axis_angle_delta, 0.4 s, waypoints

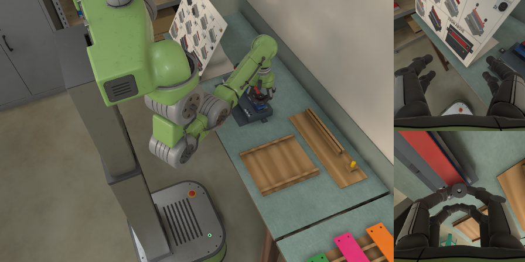R 457 27 957, 0 0 -100, 80 -59 0, 21, tips 19 -18 146, 18 19 146, -18 5 142, -18 -5 141. L 254 306 955, 50 61 -62, 77 -64 0, 101, tips 18 59 146, 18 -58 147, -18 -58 146, -18 59 147. Base. Camera -43 -822 1999, 16 60 -78, 93 -36 -8

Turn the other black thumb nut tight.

right position: -0.2 0.2 0.1; rotation: -0.01 0.01 -1.00 9.8; gripper: 0.6; thumb: 0.0 2.6 -1.3; index: 0.0 -3.7 -2.0; middle: 0.0 -2.1 -1.3; ring: 0.0 2.2 -1.3
left position: 0.0 0.0 0.0; gripper: 10.1; thumb: 0.0 0.0 0.0; index: 0.0 0.0 0.0; ring: 0.0 0.0 0.0
base: 0.0 0.0 0.0
